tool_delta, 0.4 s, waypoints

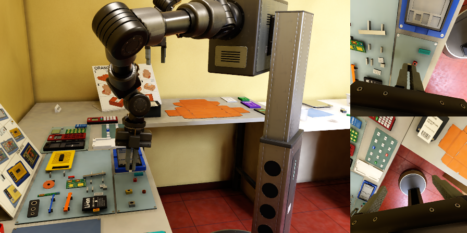R -91 141 1510, 0 100 0, 54 0 84, 110. L -137 422 906, -10 99 -7, 97 12 21, 8. Base. Camera 476, 0 27 96, 100 -2 0

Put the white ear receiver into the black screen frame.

R499501500500500500500 L603479503510496499492 B500500500
